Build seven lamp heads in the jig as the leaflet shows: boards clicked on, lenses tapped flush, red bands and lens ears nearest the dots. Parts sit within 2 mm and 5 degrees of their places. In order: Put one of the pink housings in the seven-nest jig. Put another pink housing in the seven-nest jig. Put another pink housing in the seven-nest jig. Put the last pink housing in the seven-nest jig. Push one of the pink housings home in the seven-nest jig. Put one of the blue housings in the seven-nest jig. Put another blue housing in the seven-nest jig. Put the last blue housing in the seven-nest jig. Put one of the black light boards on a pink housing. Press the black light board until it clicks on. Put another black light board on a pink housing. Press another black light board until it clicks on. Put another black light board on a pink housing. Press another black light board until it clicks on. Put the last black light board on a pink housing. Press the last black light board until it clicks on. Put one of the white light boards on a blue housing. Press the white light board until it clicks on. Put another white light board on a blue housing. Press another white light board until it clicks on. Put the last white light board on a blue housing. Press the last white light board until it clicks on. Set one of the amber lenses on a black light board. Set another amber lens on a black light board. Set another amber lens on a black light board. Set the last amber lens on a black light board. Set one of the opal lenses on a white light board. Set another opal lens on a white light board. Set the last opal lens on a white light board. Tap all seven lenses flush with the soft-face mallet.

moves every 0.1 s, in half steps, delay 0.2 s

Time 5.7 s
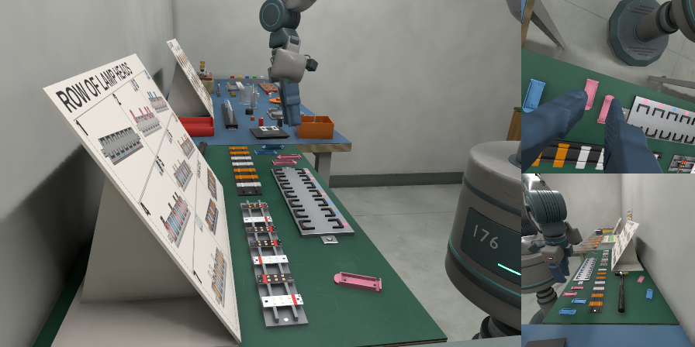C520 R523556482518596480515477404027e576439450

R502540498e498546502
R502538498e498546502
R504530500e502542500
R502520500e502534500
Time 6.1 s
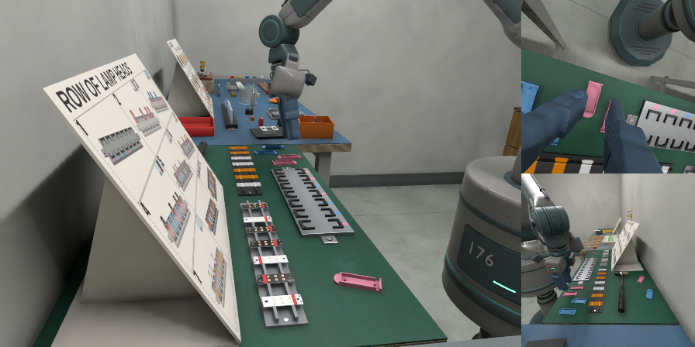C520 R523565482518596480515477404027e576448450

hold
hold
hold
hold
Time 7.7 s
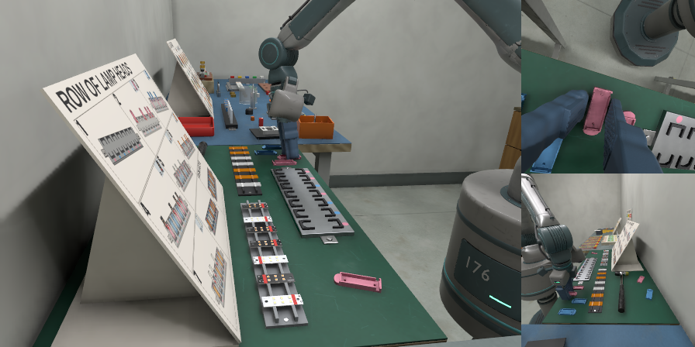C520 R523576482518596481515478404026e574457451

hold
hold
hold
R502482496
R503464492
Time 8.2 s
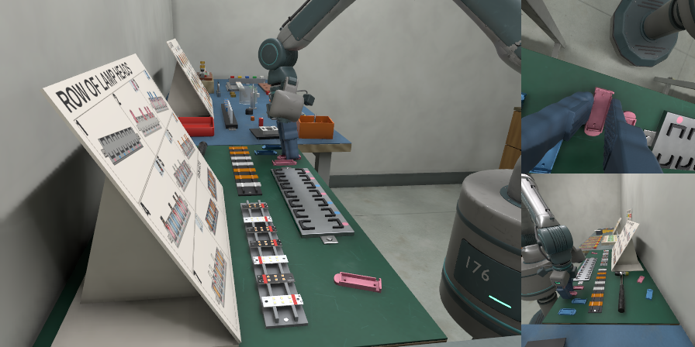C520 R523576482518596480516477404020e574457452

R505450472502500500500
R506452444502502502500
R504466406504502502500
R506486376504502502500
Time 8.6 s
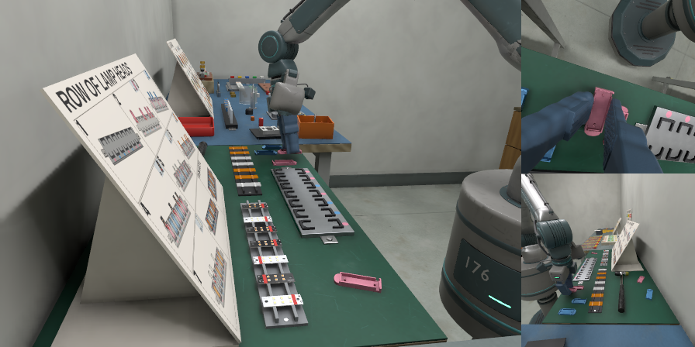C520 R523571480518596480516477404020e576454449

R507496358504502502500
R508498354506504503500
R508496352506504505500
R507496356504502504500
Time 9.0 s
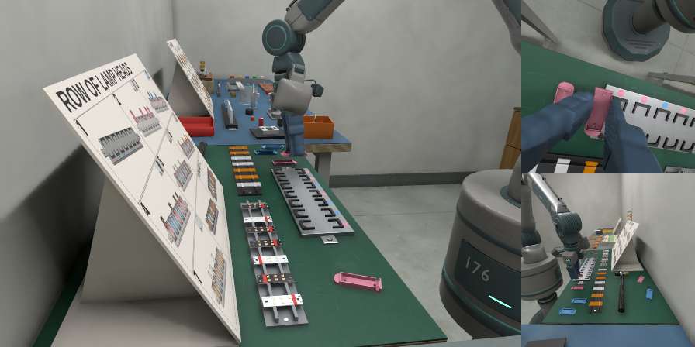C520 R524567457516597483515481403020e581444436

R506496376502502504500
R504498402
R504506442
R503514474
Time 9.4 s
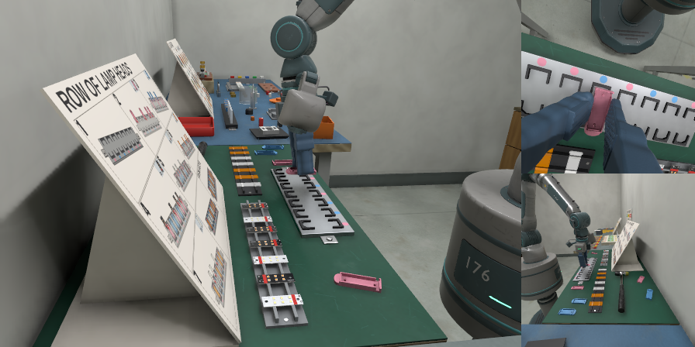C520 R525567426513598488513486402020e585438419

R503522494
R500524498500500500500
R502516498
hold
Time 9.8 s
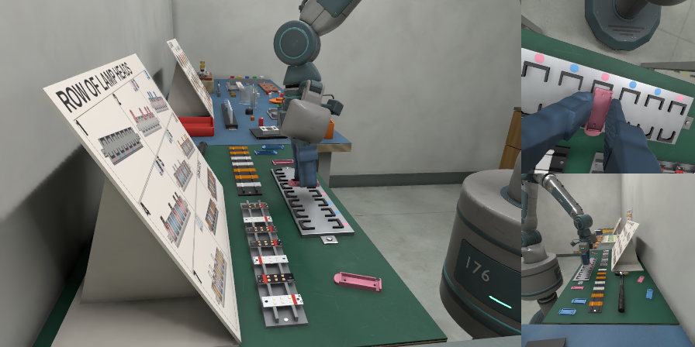C520 R525570421513598487513485402020e582440418

hold
hold
R502500502
R502502502
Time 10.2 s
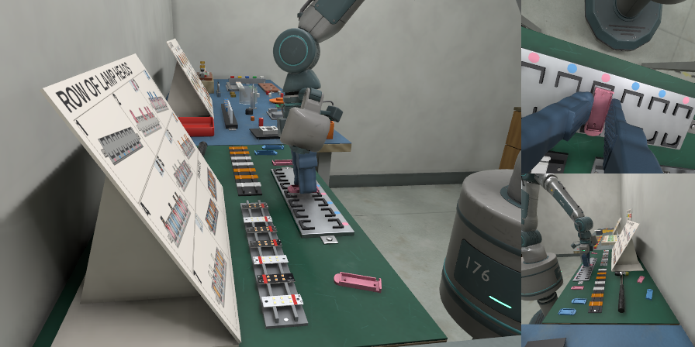C520 R525572420513598487513486402020e582440418

R502504500
R502504500
hold
R504500498
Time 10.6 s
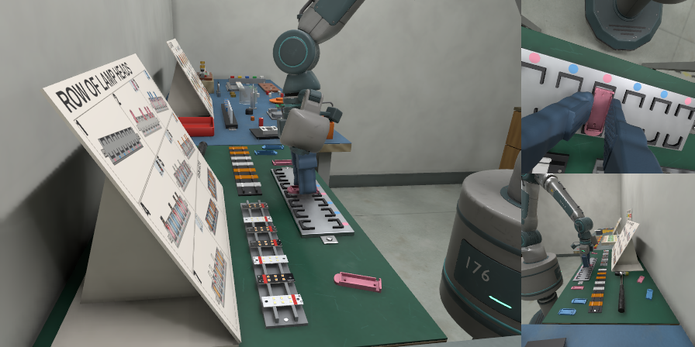C520 R525573421513598487513486402020e582440418

hold
R506498497
R504500496
R504502498
